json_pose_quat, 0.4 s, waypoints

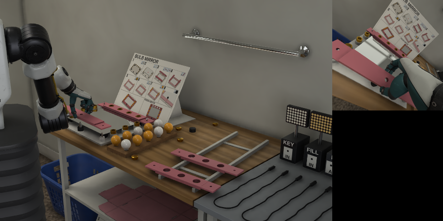R 506 -388 93, 0 0 -100, 38 -93 0, 43, tips 15 17 124, 24 76 125, 6 76 125, -10 42 56, -22 42 51. Base. Camera -1397 -96 779, 89 -32 -34, -34 -94 -1
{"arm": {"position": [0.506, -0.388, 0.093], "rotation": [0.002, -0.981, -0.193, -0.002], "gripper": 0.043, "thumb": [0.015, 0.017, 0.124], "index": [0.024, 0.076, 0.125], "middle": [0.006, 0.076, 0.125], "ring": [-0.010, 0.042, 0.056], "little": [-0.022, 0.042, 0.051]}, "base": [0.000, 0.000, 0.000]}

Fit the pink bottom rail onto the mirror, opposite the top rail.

{"arm": {"position": [0.510, -0.385, 0.078], "gripper": 0.029, "thumb": [0.019, 0.061, 0.108], "index": [0.022, 0.053, 0.119], "middle": [0.005, 0.054, 0.117], "ring": [-0.010, 0.042, 0.057]}}
